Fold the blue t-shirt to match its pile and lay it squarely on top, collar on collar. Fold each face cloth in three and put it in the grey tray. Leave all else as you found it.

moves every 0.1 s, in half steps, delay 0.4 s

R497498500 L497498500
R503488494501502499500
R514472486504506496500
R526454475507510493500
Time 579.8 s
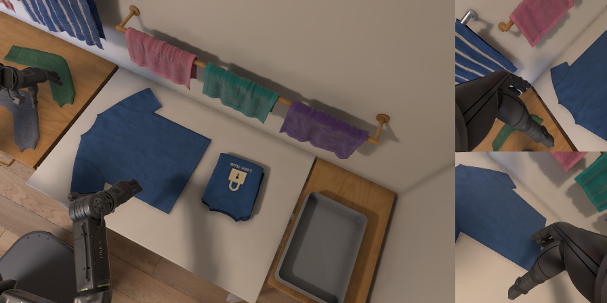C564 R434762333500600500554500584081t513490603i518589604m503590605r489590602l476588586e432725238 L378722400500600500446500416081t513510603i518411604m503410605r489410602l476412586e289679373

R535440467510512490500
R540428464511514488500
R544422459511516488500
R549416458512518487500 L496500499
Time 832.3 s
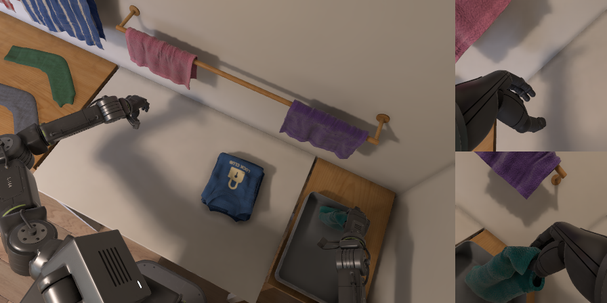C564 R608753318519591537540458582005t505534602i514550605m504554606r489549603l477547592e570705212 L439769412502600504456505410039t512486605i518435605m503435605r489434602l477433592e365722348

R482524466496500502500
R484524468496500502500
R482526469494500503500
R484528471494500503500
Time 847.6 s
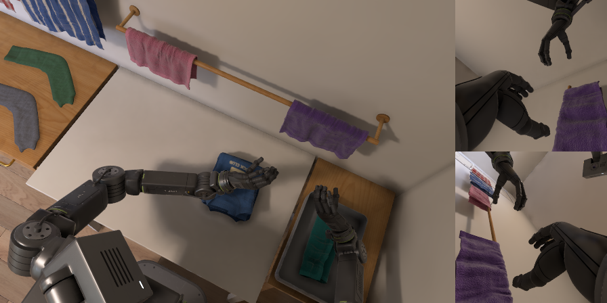C564 R586729332504473596414450489061t513503605i518576606m504576605r489577602l477577591e573717234 L543731349573473562456550574062t513498605i518424605m503424605r490423602l476422591e425751339

hold
hold
hold
hold
B503500500
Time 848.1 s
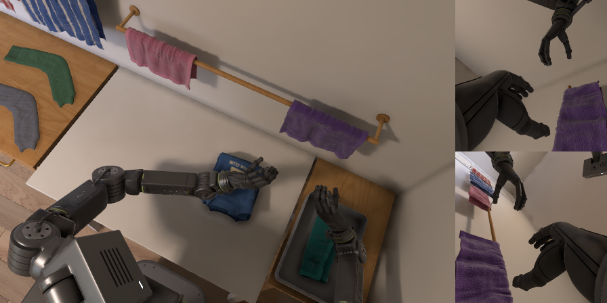C564 R586729332504473596414450489061t513503605i518576606m504576605r489577602l477577591e573717234 L543731349573473562456550574062t513498605i518424605m503424605r490423602l476422591e425751339

B513499500
B526499500
B536498500
B538498500
B532498500
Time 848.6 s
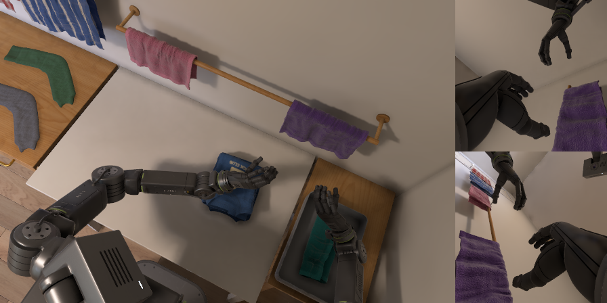C564 R586729332504473596414450489061t513503605i518576606m504576605r489577602l477577591e573717235 L543731349573473562456551574062t513498605i518424605m503424605r490423602l476422591e425751340

B520499500
hold
hold
hold
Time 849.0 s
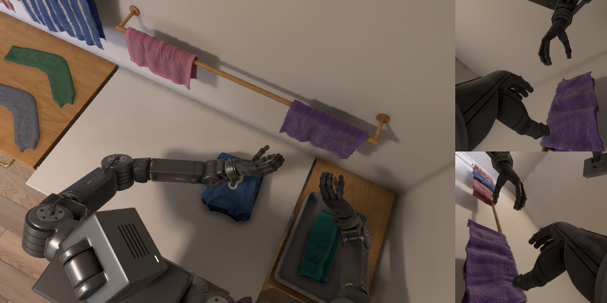C564 R593730344504474596414449490061t513503605i518576606m504576605r489577602l477577591e579718247 L550731362573473562456551574062t513498605i518424605m503424605r490423602l476422591e431751351

hold
hold
hold
R497498497
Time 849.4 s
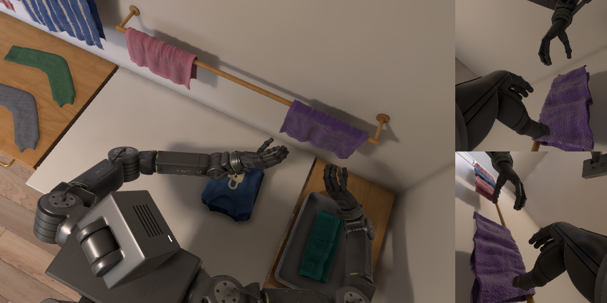C564 R595729347504473596414450489061t513503605i518576606m504576605r489577602l477577591e582717250 L552730365573473562456550574062t513498605i518424605m503424605r490423602l476422591e433751355

hold
hold
hold
hold
